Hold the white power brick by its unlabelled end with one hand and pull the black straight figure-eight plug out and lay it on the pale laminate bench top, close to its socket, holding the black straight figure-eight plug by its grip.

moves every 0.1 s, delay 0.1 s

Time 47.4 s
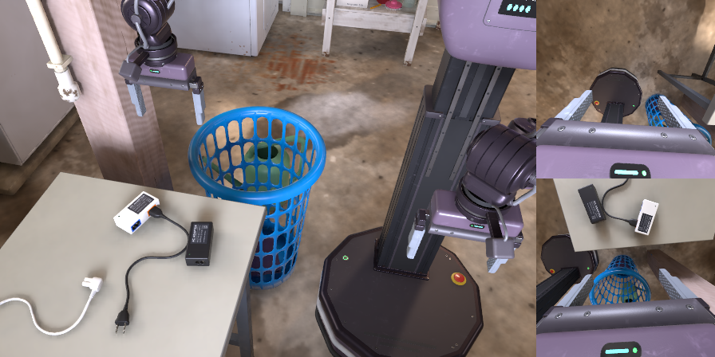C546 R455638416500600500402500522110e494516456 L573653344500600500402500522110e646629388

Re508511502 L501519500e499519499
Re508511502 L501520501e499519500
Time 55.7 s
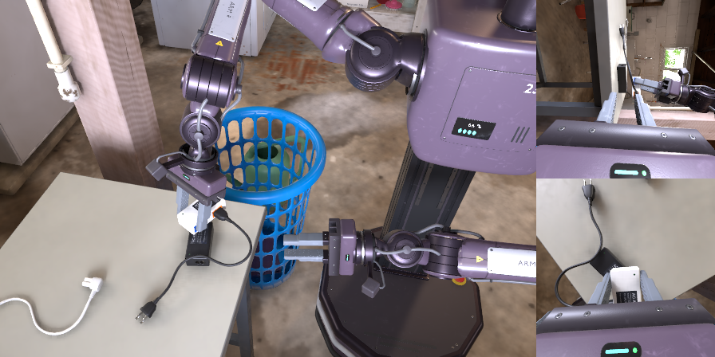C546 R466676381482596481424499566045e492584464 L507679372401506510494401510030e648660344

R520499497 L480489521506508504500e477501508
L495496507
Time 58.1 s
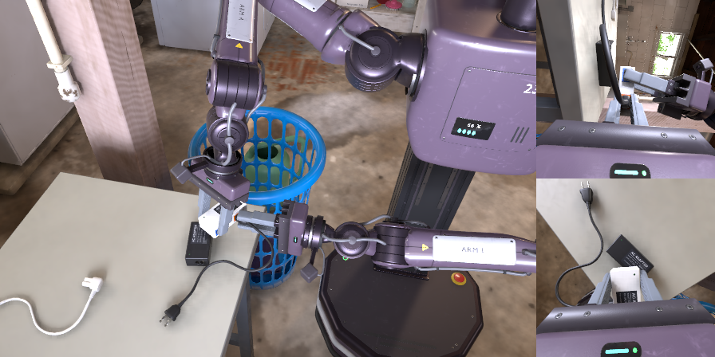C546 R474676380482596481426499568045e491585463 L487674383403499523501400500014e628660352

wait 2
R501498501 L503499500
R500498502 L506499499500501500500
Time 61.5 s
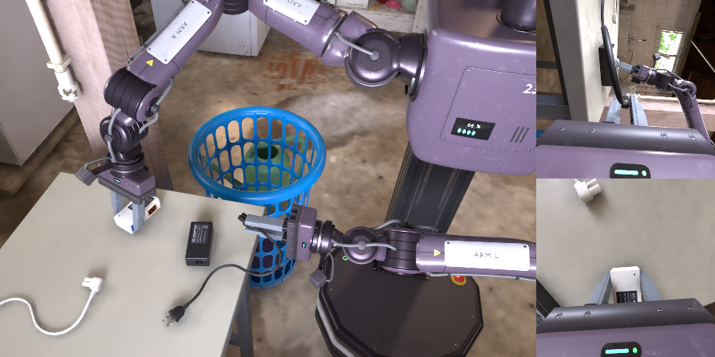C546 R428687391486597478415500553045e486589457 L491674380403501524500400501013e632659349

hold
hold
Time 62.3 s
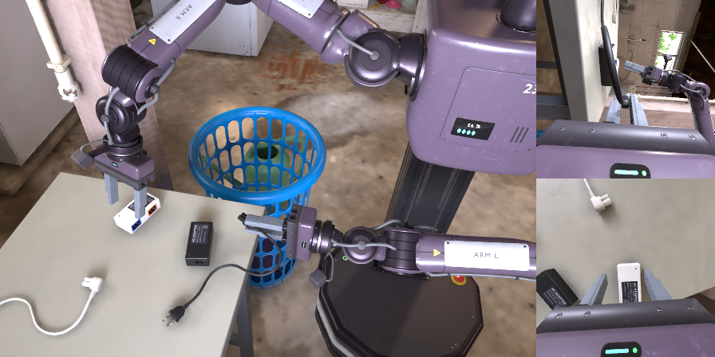C546 R431675390487597478413499549061e489585459 L491674380403501524500400501013e632659349

R528492497501482500500
R529492497502482500500
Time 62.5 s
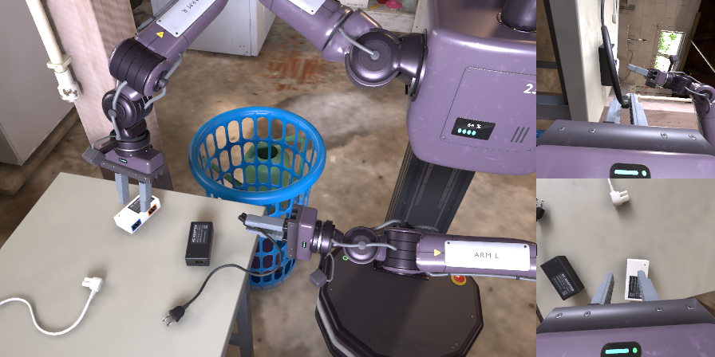C546 R436672390490597478407499537033e491582461 L491674380403501524500400501013e632659349

R529492497502482500500
R529493498502483500500
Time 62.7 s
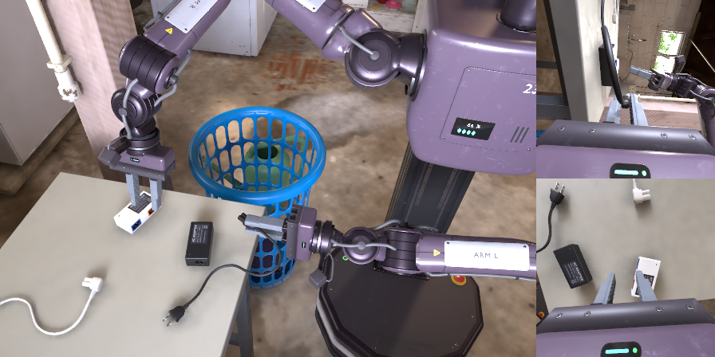C546 R442671389493597478403498524034e492580462 L491674380403501524500400501013e632659349

R529493499501483500500
R529494498501482500500
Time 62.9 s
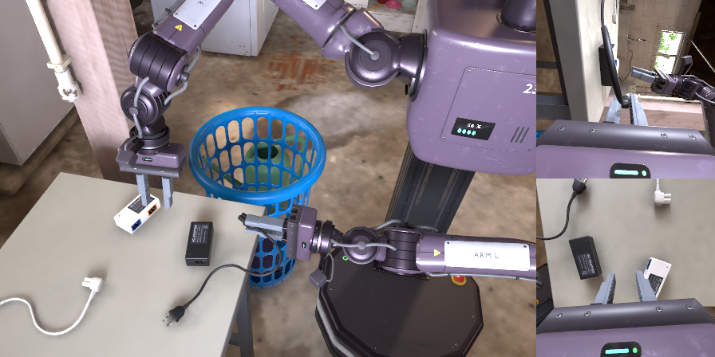C546 R449669388495598479401498511034e494579462 L491674380403501524500400501013e632659349

R529494498502482500500
R529495498502482500500
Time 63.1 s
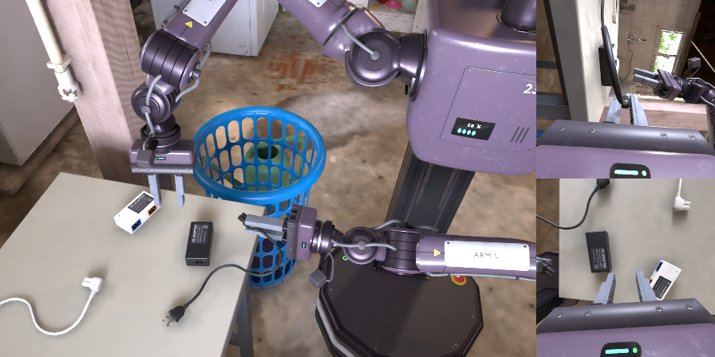C546 R455668387498598479400497497034e495577463 L491674380403501524500400501013e632659349

R529495497501483500500e504492498
R529495498501483500500
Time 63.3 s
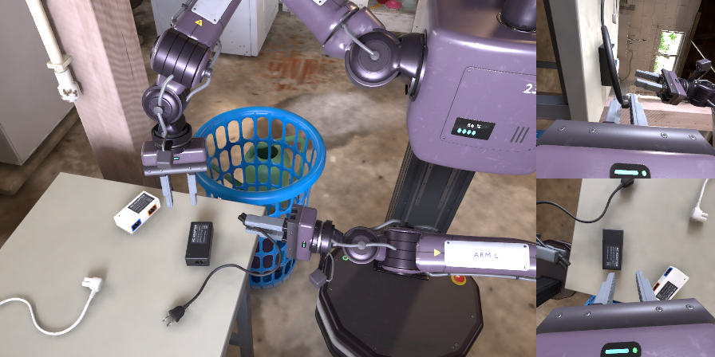C546 R461667387501598480401497483034e496576464 L491674380403501524500400501013e632659349

R529495498502482500500
R529496499502482500500
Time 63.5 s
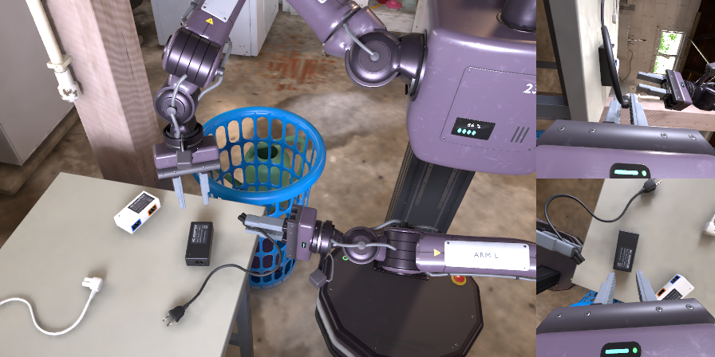C546 R467666386503598481405497470034e498574463 L491674380403501524500400501013e632659349

R528497499501483500500
R528497499501483500500
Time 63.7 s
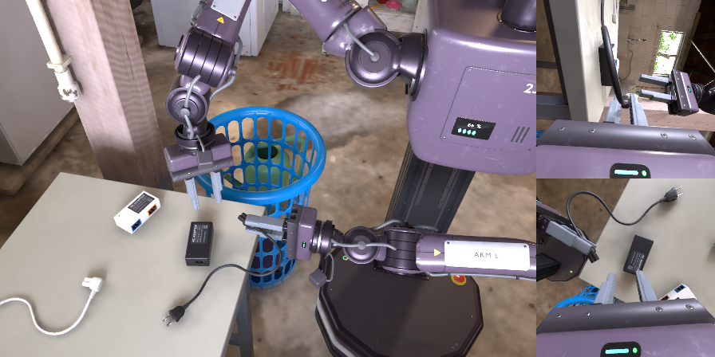C546 R474666385505599484410498457034e498573463 L491674380403501524500400501013e632659349

R529497498502482500500
R529497498502482500500
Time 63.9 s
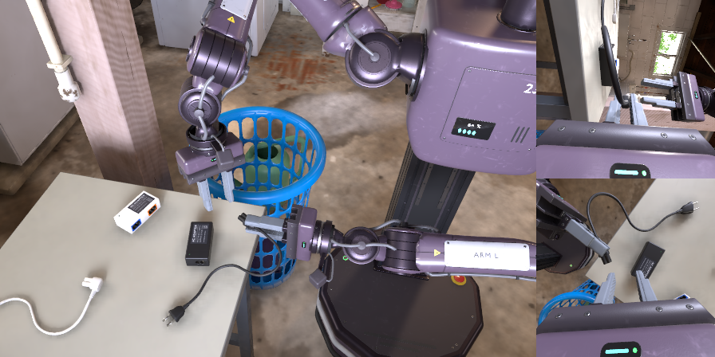C546 R479665385507599485416498446034e499572463 L491674380403501524500400501013e632659349

R527497498502484500500
R517498500501490500500
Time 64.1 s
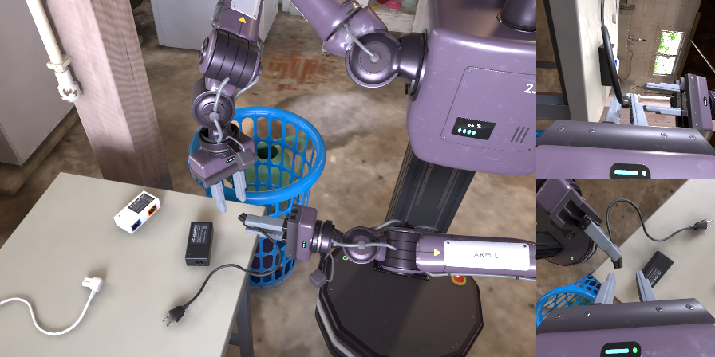C546 R486665384509599488425499434034e498571462 L491674380403501524500400501013e632659349

hold
hold
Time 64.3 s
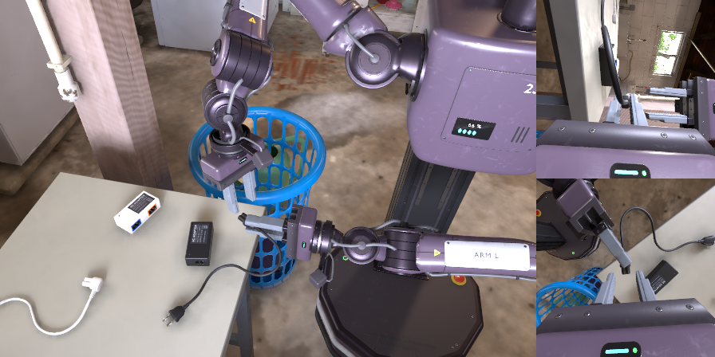C546 R490664384510599490430500428034e498571461 L491674380403501524500400501013e632659349

hold
R502511499500499500500
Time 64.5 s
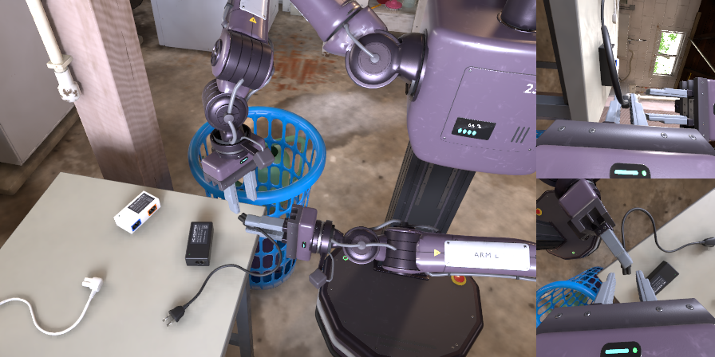C546 R490664384510599490431500428034e498571461 L491674380403501524499400501013e632659349

R502522498500498500500
R502520498
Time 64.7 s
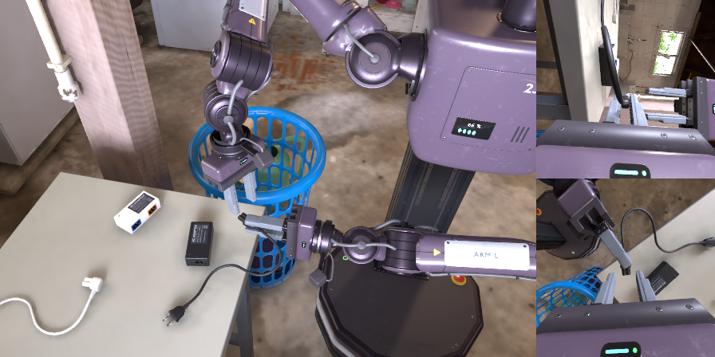C546 R490666383510599490431500427034e497572460 L491674380403501524500400501013e632659349

R502513499
R502509500
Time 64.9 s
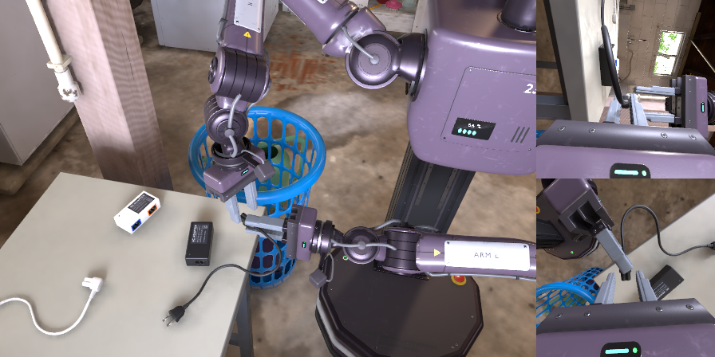C546 R490671383511599490432500427034e495574459 L491674380403501524499400501013e632659349

R503507500
R502504500
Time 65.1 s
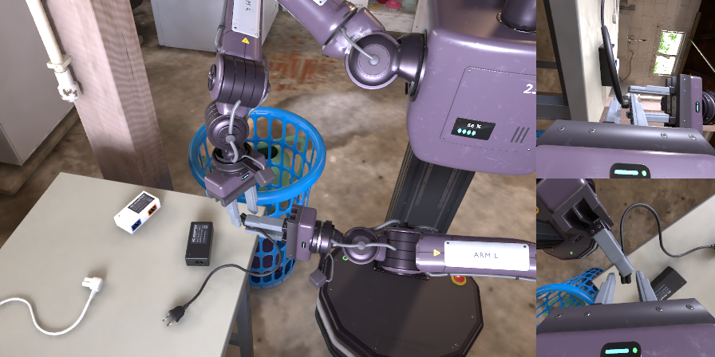C546 R490674382511599490432500427034e494574458 L491674380403501524499400501013e632659349

R501501501
hold
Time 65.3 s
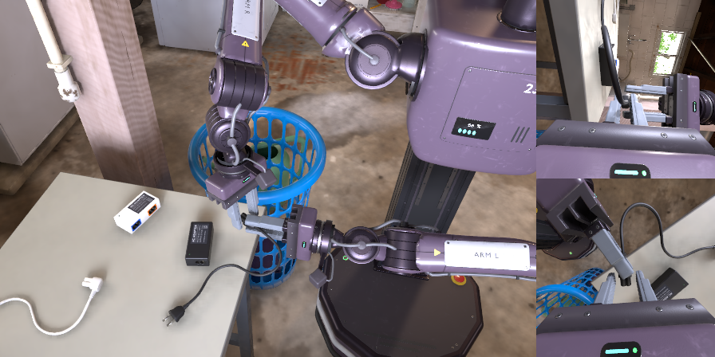C546 R490675382510599490432500427034e493575457 L491674380403501524500400501013e632659349

R501499501500500500466
hold
hold
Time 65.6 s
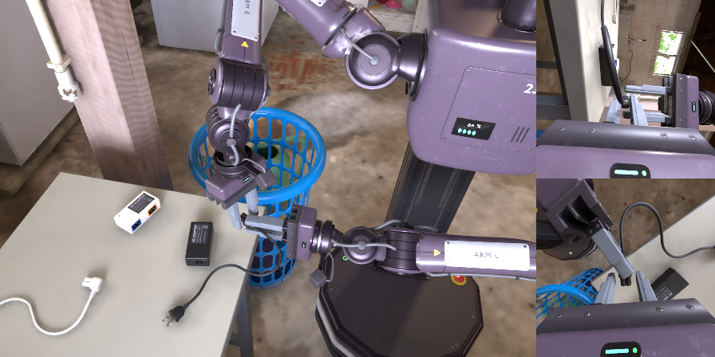C546 R490675382510599490432500427034e493575457 L491674380403501524500400501013e632659349

hold
hold
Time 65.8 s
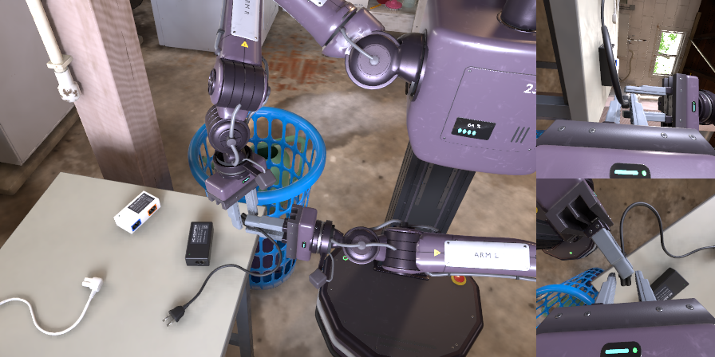C546 R490675382510599490432500427024e493575457 L491674380403501524499400501013e632659349

hold
hold
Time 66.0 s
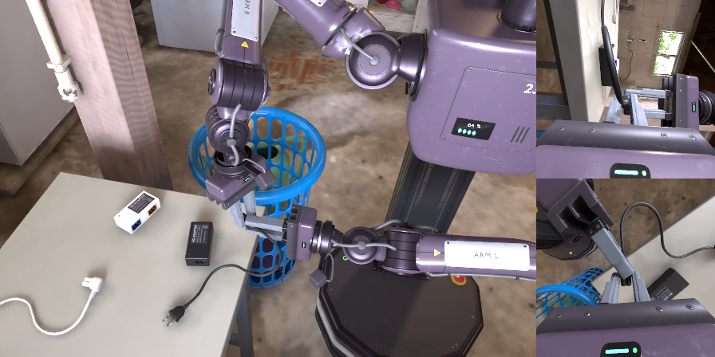C546 R490675382511599490432500427021e493575457 L491674380403501524499400501013e632659349

hold
L501499501500500500517
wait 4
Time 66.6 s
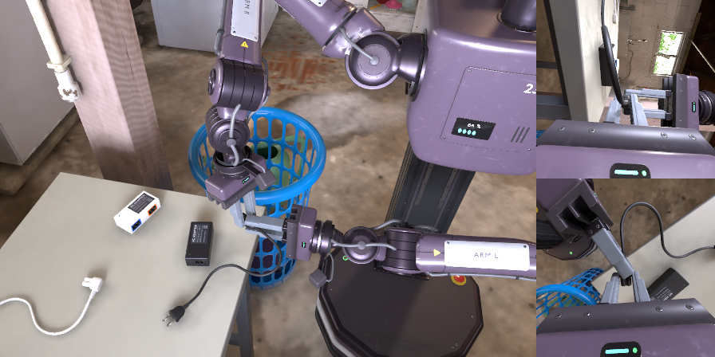C546 R490675382511599490432500427021e493575457 L491674380403501524499400501016e632659349

hold
hold
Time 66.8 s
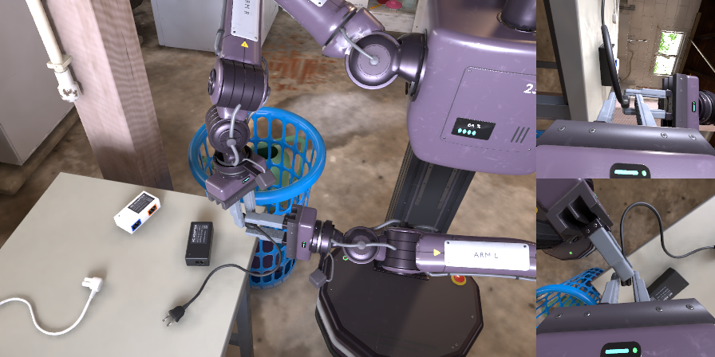C546 R490675382510599490432500427021e493575457 L491674380403501524499400501030e632659349

hold
L508499499
L519499496
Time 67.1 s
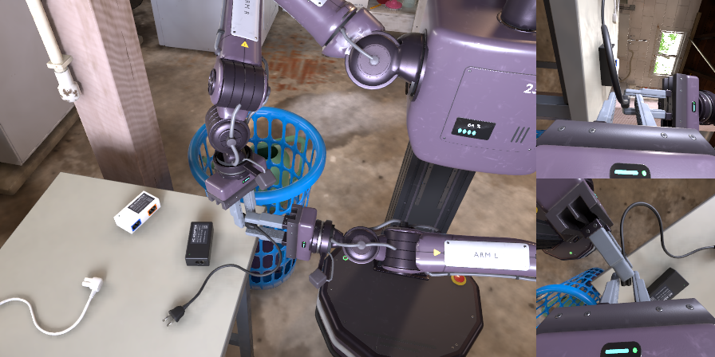C546 R490675382510599490432500427021e493575457 L491674380403501524499400501030e632659349

R490499494500504500500 L529499493e524498488
R471498483500511500500 L534498493e529496487
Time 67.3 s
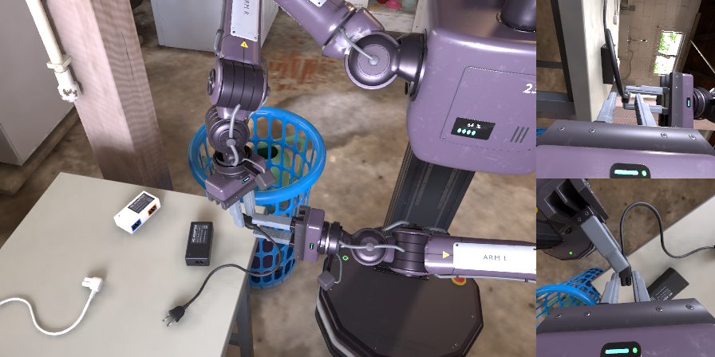C546 R490675382510599490431500427021e493575457 L496674379403501524499400501030e635659348

R456498482500515500500 L535499493e531497489
R451498492500515500500 L536500492e533498491
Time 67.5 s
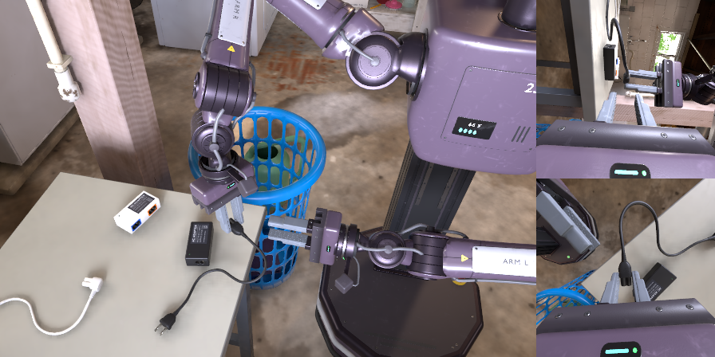C546 R482675378510599489424501434021e490577454 L504674377403501524499400501030e642658345

R452496507500511501500 L528499495
R456496524500507501500 L514498499
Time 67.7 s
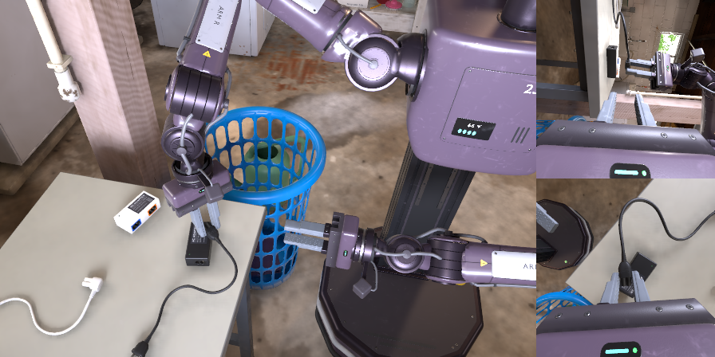C546 R470675377509599489418501443021e488578452 L511674375403501524499400501030e650658342

R460502529
R464513524
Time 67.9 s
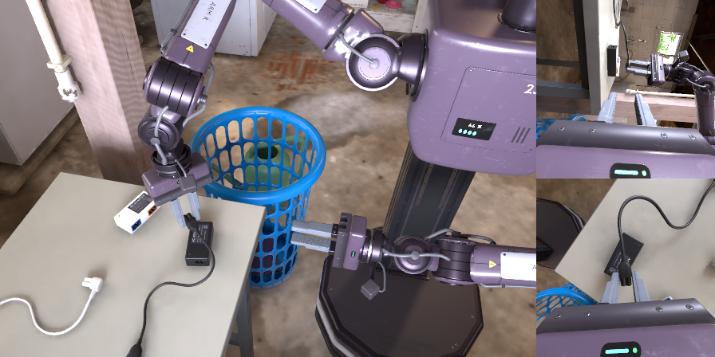C546 R461674383508599488416501446021e489577453 L513674375403501524499400501030e653658342

R467522516
R470529510
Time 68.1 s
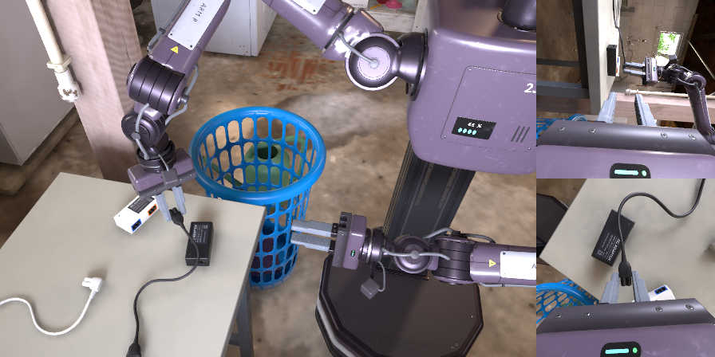C546 R453678388508599488416501446021e489577453 L513674375403501524499400501030e653658342

R479525505500499501500
R491515503
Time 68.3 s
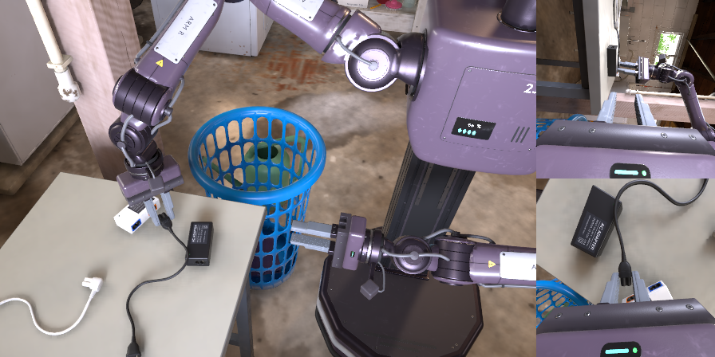C546 R447685390509599488416501446021e486580450 L512674375403501524499400501030e653658342

R499506502
L502499501
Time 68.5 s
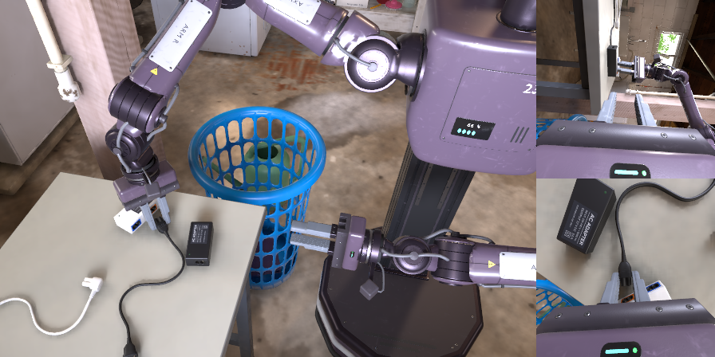C546 R445688390508599488416501445021e485583449 L512674375403501524499400501030e653658342

R502499500
hold
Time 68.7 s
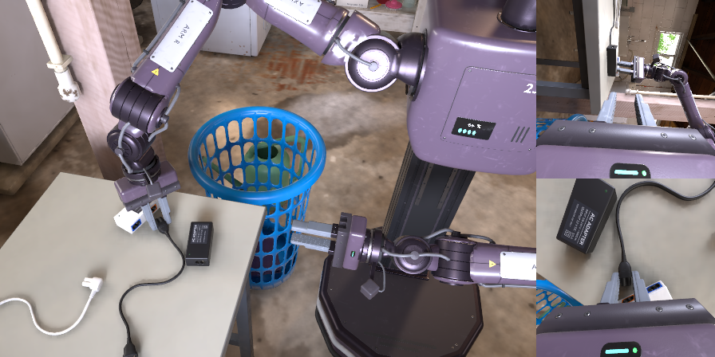C546 R445688390508599488416500445021e485583449 L513674375403501524499400501030e653658342

hold
R501499501500500500515
hold
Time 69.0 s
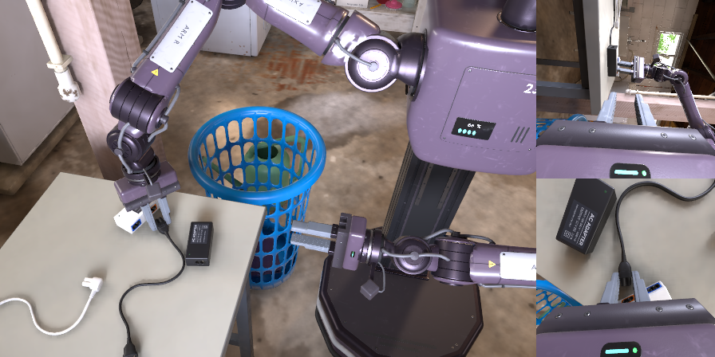C546 R445688390508599488416500445021e485583449 L513674375403501524499400501030e653658342

hold
hold
hold
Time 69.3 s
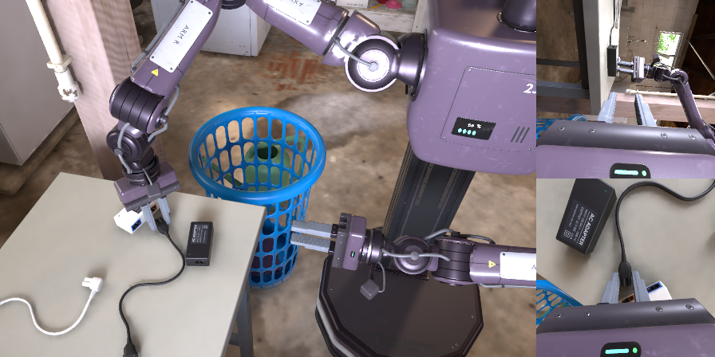C546 R445688390508599488416500445021e485583449 L513674375403501524499400501030e653658342

hold
R502490500
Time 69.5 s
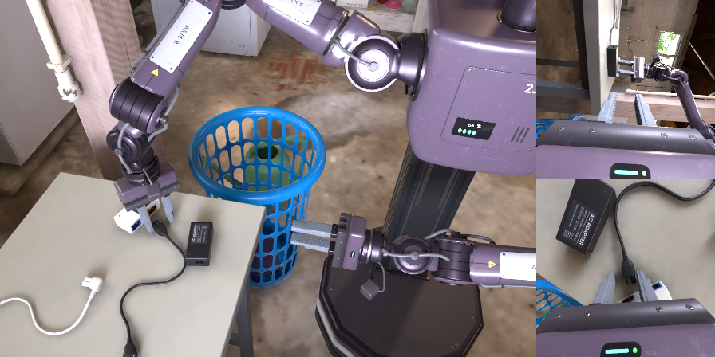C546 R445688390508599488416500445036e485583449 L513674375403501524499400501030e653658342

R502474501
R504461502
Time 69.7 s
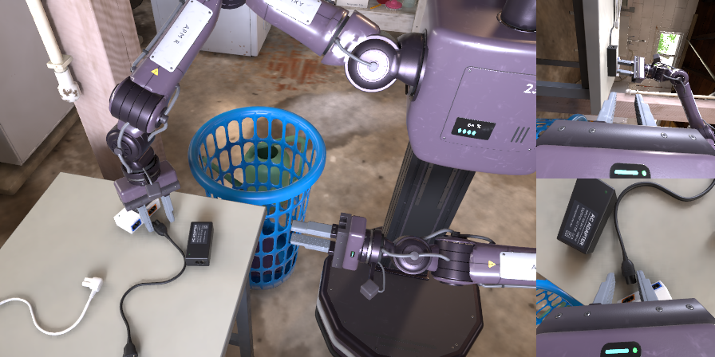C546 R445687390508599488416500445036e485582449 L512674375403501524499400501030e653658342

R508455503
R513454503
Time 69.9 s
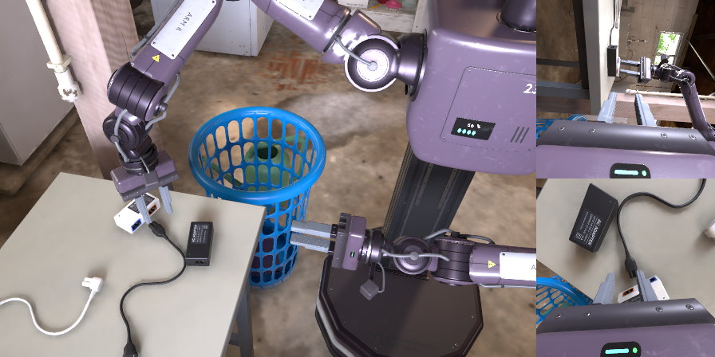C546 R446678390508599488416500445036e488578451 L513674375403501524499400501030e653658342

R515454504e518478508
R513465504e515483505
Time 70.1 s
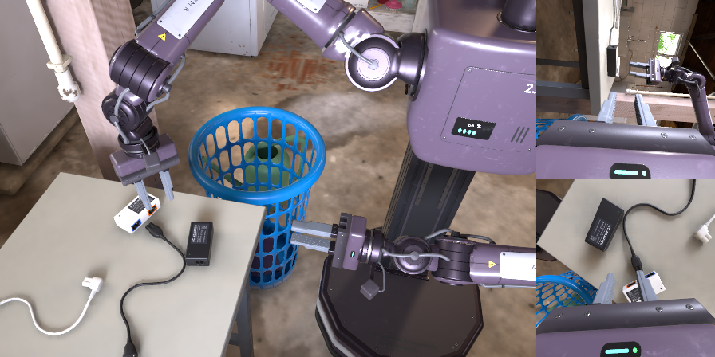C546 R448668391508599488416500445036e492574453 L513674375403501524499400501030e653658342

R507483502
hold
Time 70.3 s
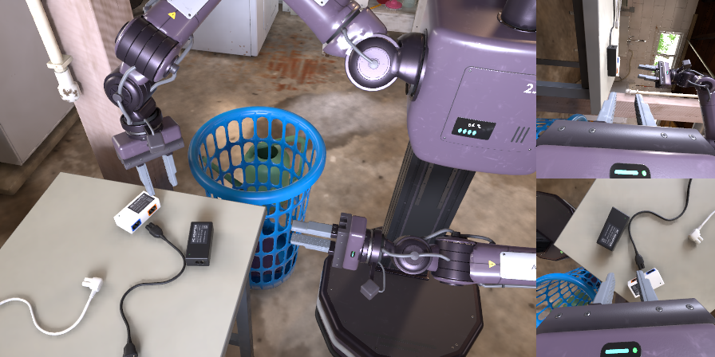C546 R451660391507599488416500445036e496569455 L513674375403501524499400501030e653658342

hold
R501500501
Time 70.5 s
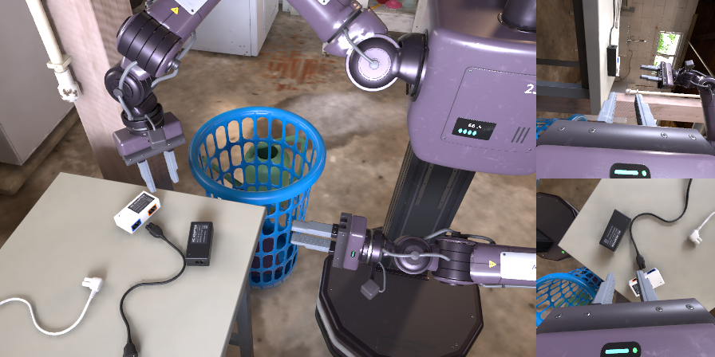C546 R451659391508599488416500445036e496569454 L513674375403501524499400501030e653658342

hold
hold
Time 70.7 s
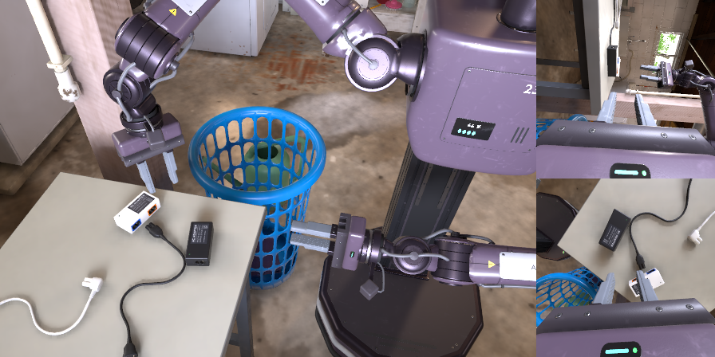C546 R451659391508599489416501445036e496569454 L512674375403501524499400501030e653658342

hold
hold
